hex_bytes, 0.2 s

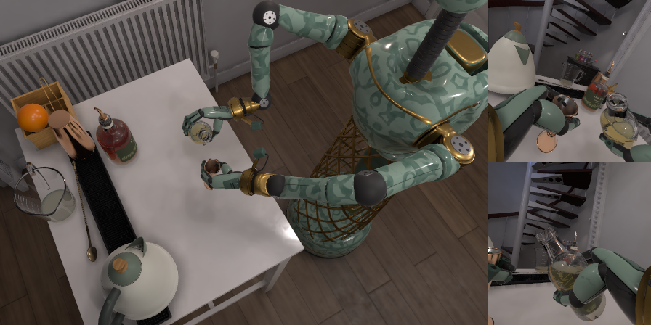R -107 955 510, -55 59 -59, -82 -52 25, 41, tips 12 14 103, 17 66 104, 3 68 105. L -71 944 428, -49 40 77, 83 -5 55, 0, tips 12 -33 103, 18 -48 104, 4 -43 103. Camera 1084, 2 91 42, 100 -2 0

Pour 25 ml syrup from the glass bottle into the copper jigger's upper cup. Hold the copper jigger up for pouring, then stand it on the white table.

8698107EA79C6E46C0AD6800800800800800800800800800824880845770808829FFF800800800800800800800800800
